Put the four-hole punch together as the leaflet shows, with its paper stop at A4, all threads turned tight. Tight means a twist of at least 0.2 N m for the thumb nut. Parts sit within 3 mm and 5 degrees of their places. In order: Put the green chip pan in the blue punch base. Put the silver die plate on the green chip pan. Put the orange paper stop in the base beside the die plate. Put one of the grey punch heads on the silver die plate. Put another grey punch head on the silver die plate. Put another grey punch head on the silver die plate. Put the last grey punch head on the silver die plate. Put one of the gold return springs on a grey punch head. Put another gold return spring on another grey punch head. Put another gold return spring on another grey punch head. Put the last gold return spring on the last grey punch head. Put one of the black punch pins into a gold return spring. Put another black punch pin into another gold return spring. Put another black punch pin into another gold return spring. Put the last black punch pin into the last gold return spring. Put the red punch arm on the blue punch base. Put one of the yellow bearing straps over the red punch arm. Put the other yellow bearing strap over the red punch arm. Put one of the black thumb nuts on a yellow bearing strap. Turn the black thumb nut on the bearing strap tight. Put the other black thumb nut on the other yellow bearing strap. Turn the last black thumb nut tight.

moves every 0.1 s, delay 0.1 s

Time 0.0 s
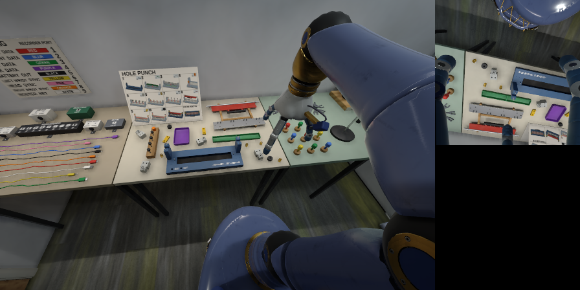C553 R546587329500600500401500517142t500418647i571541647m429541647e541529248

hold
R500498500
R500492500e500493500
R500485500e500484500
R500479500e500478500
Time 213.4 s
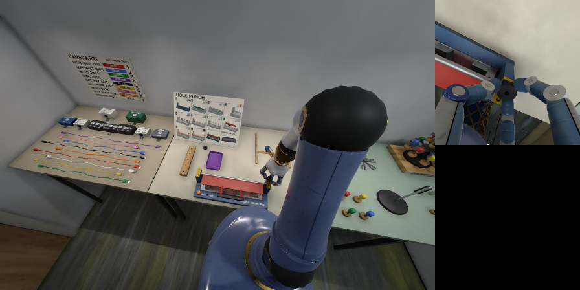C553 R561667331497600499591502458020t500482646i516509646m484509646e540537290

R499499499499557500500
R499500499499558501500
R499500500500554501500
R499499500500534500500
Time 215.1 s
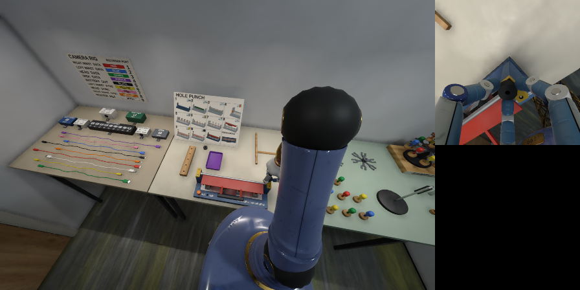C553 R561667331497600501521502402025t500480647i518510647m482511646e535538291

R500500500500463501500i501501499m498501500
R501500500500450500500i501500499
R501500500500444500500
R500500500500443500500i501501500
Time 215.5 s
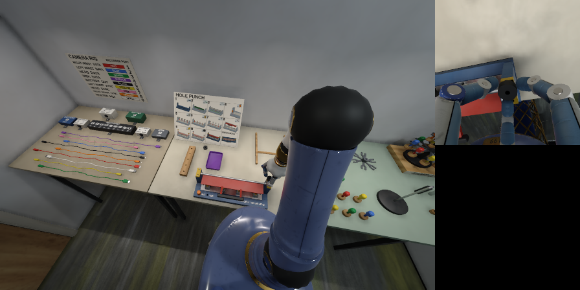C553 R561667331497600499577501436029t500477646i519511646m481511646e539538290

R500499501500443500500t500499500
R500499500500443500500m499500500
R500500500499443500500
R500500500499443500500
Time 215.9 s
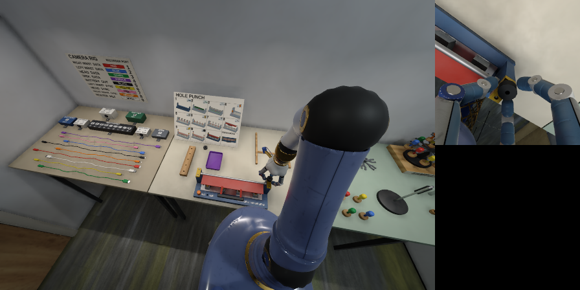C553 R561667331499600497599501516030t500477646i520512646m480511646e543537290

R500500500500443500500
R500500499500443501500
R500500499499443501500
R500500500499443500500
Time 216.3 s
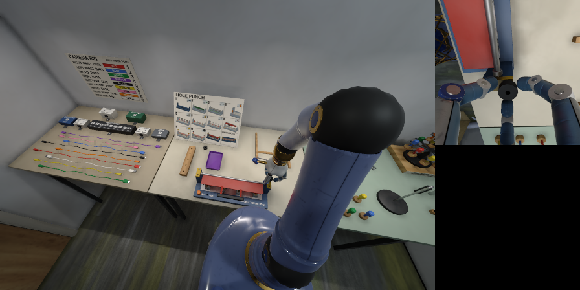C553 R561667331502600497544502590031t500476646i520512646m480511646e546537288

R500500500500443500500
R500500500500443500500
R501499500500443500500
R500499500499443500500
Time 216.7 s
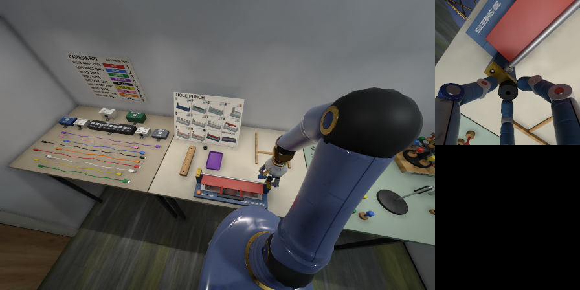C553 R561667331504600500461502592031t500476646i520512646m480511646e550536286

R500500499499443500500
R500501500500443501500
R501500500500443501500
R501500499499442500500
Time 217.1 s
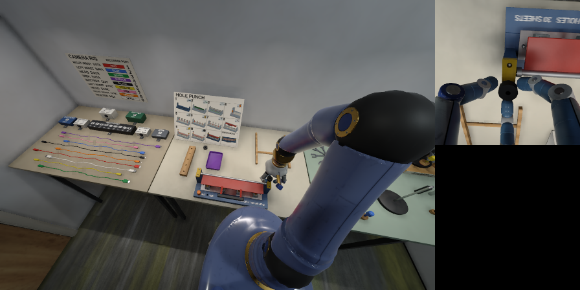C553 R561667331502600502405502531031t500476646i520512646m480511646e554536284

R500500499500443500500
R500500500500443500500
R501500500500443500500
R501500500499442500500
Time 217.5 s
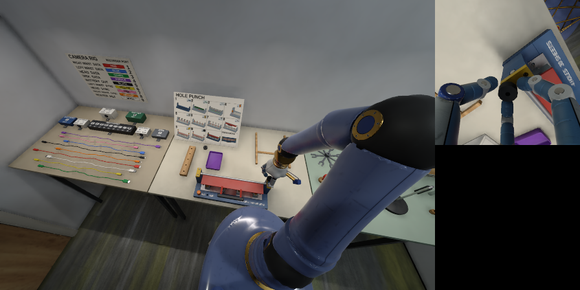C553 R561667331500600503414502449031t500476646i520512646m480511646e560536283

R500500500499442500500
R500500500500447501500
R500500500500467501500
R500500500500487500500
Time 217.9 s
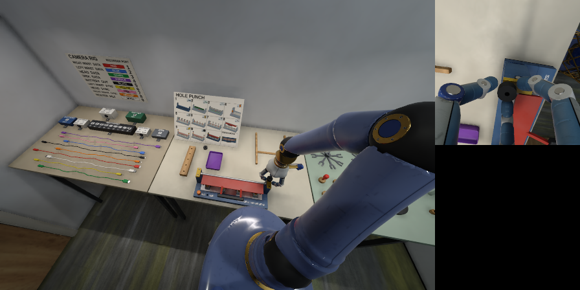C553 R561667331498600503459502409031t500476646i520512646m480511646e566538282

hold
hold
R500499500500502500500t500503500i499499500m502499500
R499498500500503500500t500505500i497498500m504498500
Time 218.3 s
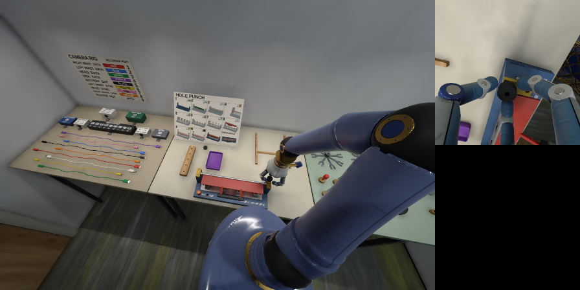C553 R560667331498600503459502409029t500478647i519512646m480511646e566538281

hold
R500499500500503500500t500505500i497498500m504498500
R500500500500507500500t500500499i497498500m504498500
R500500500500512500500t500499500i497498501m500501500
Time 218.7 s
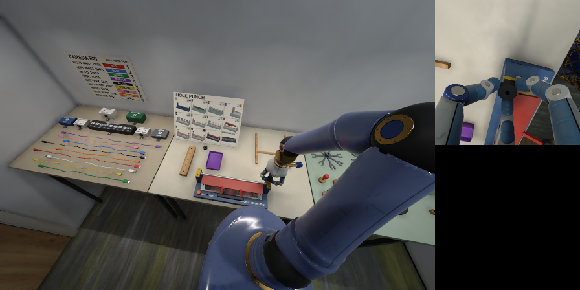C553 R560666331498600503454502411023t500480647i517510647m483510647e565537281

R500500500500524500500t500504498i497498498m503497498
R500500500500536500500t500510497i491496495m509494495
R499500500500546500500t500513495i487494492m514491492
R499499500500553500500t500513495i485493492m515490492
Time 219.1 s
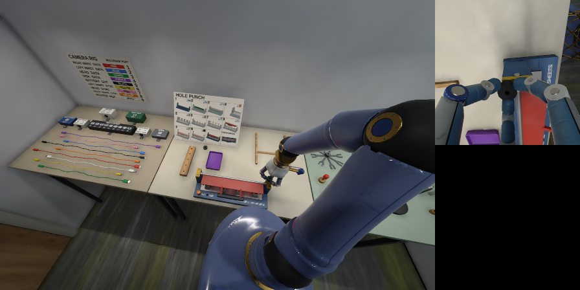C553 R560666331500600503417501444020t500482646i516508646m484511646e561537282

R499499500500555500500
R500499501500555500500i485494493
R500499501500555500500i485495493
R499499501500555500500
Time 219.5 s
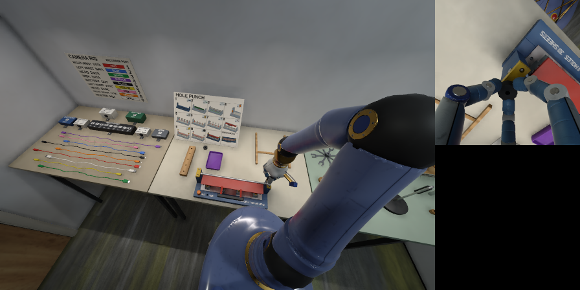C553 R560666331501600502402501522020t500483646i517507646m485511646e556536284

R499499501500555500500
R500499501500555501500
R500499501500556501500
R500499501500555500500
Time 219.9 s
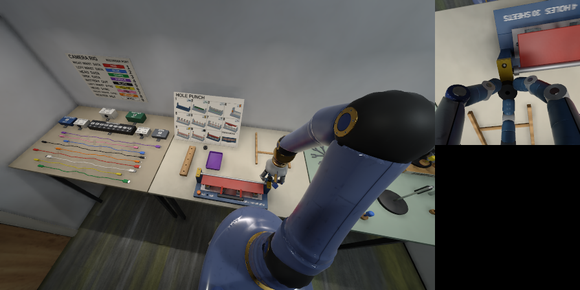C553 R560666331501600500459501591020t500483647i517507646m485511646e552536286

R500499501500555500500
R500499501500556500500
R500499501500556500500
R500499501500555500500t500512494i485496493
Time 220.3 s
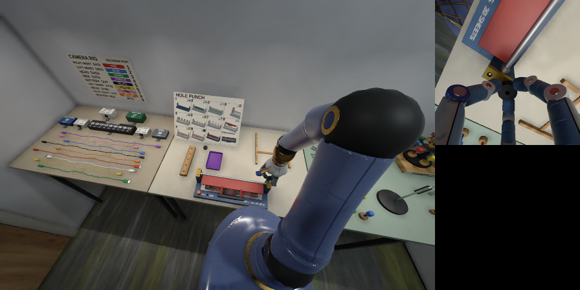C553 R560667331501600498529501596020t500483647i516508646m485511646e548536287

R500499501500555500500
R500499500500555500500
R500499500500555500500
R500499500500556501500
